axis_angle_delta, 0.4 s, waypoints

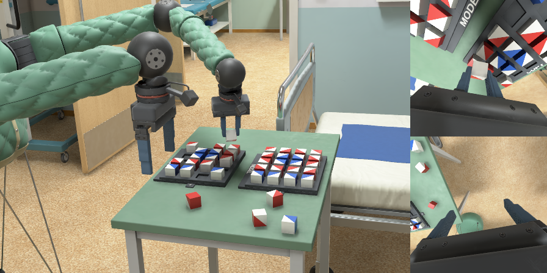R 847 -374 269, 0 0 -100, 0 -100 0, 110. L 823 242 99, -10 24 -97, -92 -40 -1, 31. Camera 1277 -1334 695, -30 89 -35, 95 30 -5

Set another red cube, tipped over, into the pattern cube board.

right position: 0.0 0.0 0.0; rotation: -0.96 -0.23 0.18 0.1
left position: -8.8 -5.1 -0.2; rotation: 0.77 0.22 -0.60 25.1; gripper: 2.1
